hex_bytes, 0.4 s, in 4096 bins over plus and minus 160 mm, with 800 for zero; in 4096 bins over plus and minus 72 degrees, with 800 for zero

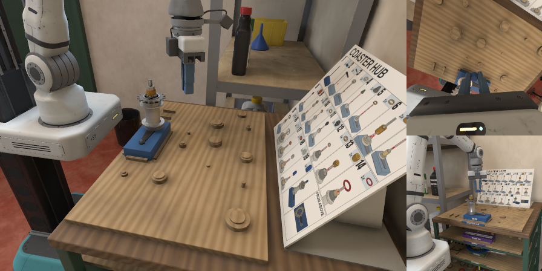R -30 215 570, 1 100 0, 32 -1 -95, 16. Camera 1241, 2 52 85, 100 -4 0

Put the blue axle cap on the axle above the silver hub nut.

4E06336B0800800800E81
